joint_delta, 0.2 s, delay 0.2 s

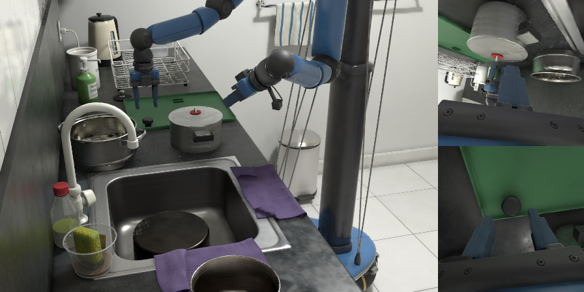R joints -21 48 35 0 -83 -70, 645 8 990, 0 1 -100, -100 -3 0, 52. L joints 43 -2 116 53 -107 -73, 432 309 1085, 49 -59 -64, 76 65 0, 0. Torso joints 836. Base. Camera 806 1721 1630, -21 -88 -43, -97 24 -1

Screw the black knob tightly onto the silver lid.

R499489545500466502500 L500507518506485521501 T488 B500500500
